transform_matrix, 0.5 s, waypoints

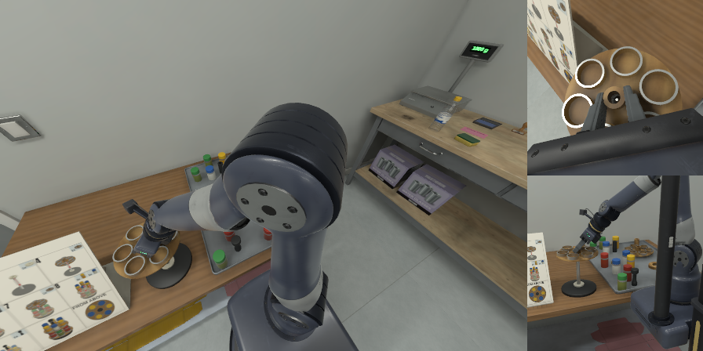R 371 330 195, 34 55 -77, 85 -52 0, 28. Base. Camera 13 118 708, 63 -31 -71, -45 -89 0
matrix: 0.397 0.853 0.338 0.371 0.656 -0.522 0.546 0.330 0.642 0.005 -0.767 0.195; gripper: 0.028
base: 0.000 0.000 0.000

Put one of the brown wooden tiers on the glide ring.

matrix: 0.401 0.850 0.342 0.371 0.652 -0.527 0.545 0.330 0.643 0.004 -0.766 0.187; gripper: 0.018
